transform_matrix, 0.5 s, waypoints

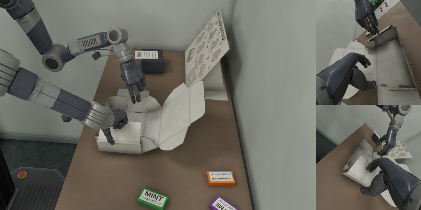R 508 -132 116, 17 9 -98, 8 99 10, 56, tips 15 11 124, 24 82 125, 6 82 125, -10 40 66, -21 39 60. L 549 84 121, 18 4 -98, -40 91 -4, 52, tips 15 -13 125, 24 -80 125, 7 -80 125, -10 -40 66, -21 -39 60. Base. Camera 667 -942 895, -2 78 -62, 100 5 4
right matrix: -0.982 0.076 0.172 0.508 0.092 0.992 0.090 -0.132 -0.164 0.105 -0.981 0.116; gripper: 0.056; thumb: 0.015 0.011 0.124; index: 0.024 0.082 0.125; middle: 0.006 0.082 0.125; ring: -0.010 0.040 0.066; little: -0.021 0.039 0.060
left matrix: -0.897 -0.403 0.182 0.549 -0.403 0.914 0.041 0.084 -0.183 -0.036 -0.982 0.121; gripper: 0.052; thumb: 0.015 -0.013 0.125; index: 0.024 -0.080 0.125; middle: 0.007 -0.080 0.125; ring: -0.010 -0.040 0.066; little: -0.021 -0.039 0.060
base: 0.000 0.000 0.000

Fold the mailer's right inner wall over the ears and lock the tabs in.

right matrix: -0.982 0.076 0.173 0.508 0.093 0.992 0.090 -0.133 -0.164 0.104 -0.981 0.115; thumb: 0.015 0.011 0.125; index: 0.024 0.083 0.126; ring: -0.010 0.040 0.065; little: -0.021 0.039 0.059
left matrix: -0.918 -0.096 0.385 0.584 -0.095 0.995 0.022 0.112 -0.385 -0.017 -0.923 0.130; little: -0.021 -0.039 0.059
